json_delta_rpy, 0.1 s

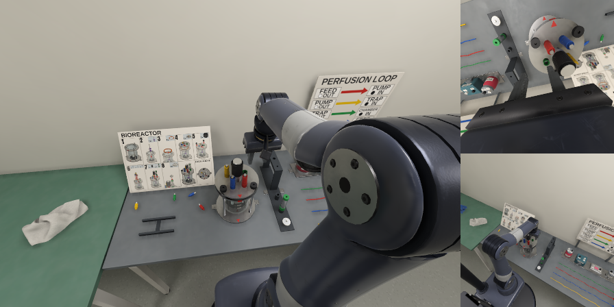R 448 1 317, 16 3 -99, -7 100 2, 42. Base. Head -7 44. Camera 22 144 763, 72 -8 -69, -11 -99 0

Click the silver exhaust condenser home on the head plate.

{"arm": {"position": {"x": -4.9, "y": -17.9, "z": -14.8}, "rotation": {"roll": 0.0, "pitch": 1.1, "yaw": -1.6}}}
